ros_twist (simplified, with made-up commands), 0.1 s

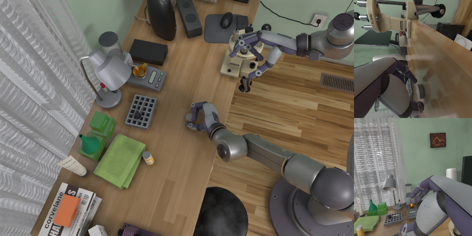R 580 -200 285, 65 44 -62, 74 -57 37, 66, tips 16 10 137, 26 93 138, 6 93 138, -11 30 88. L 733 -125 25, 79 -13 -60, 9 99 -11, 24, tips 17 -20 137, 25 -83 139, 5 -36 99, -11 -31 88. Camera 632 315 1025, 14 -39 -91, -98 -18 -7

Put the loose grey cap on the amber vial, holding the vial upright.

right_twist: {linear: {x: 0.000, y: 0.000, z: 0.000}, angular: {x: 0.00, y: 0.00, z: 0.00}}
right_gripper: {position: 0.066}
right_thumb: {thumb_x: 0.000, thumb_y: 0.000, thumb_z: 0.000}
right_index: {index_x: 0.000, index_y: 0.000, index_z: 0.000}
right_middle: {middle_x: 0.000, middle_y: 0.000, middle_z: 0.000}
right_ring: {ring_x: 0.000, ring_y: 0.000, ring_z: 0.000}
left_twist: {linear: {x: 0.000, y: 0.000, z: 0.000}, angular: {x: 0.00, y: 0.00, z: 0.00}}
left_gripper: {position: 0.025}
left_thumb: {thumb_x: 0.000, thumb_y: 0.000, thumb_z: 0.000}
left_index: {index_x: 0.000, index_y: 0.000, index_z: 0.000}
left_middle: {middle_x: 0.000, middle_y: 0.000, middle_z: 0.000}
left_ring: {ring_x: 0.000, ring_y: 0.000, ring_z: 0.000}
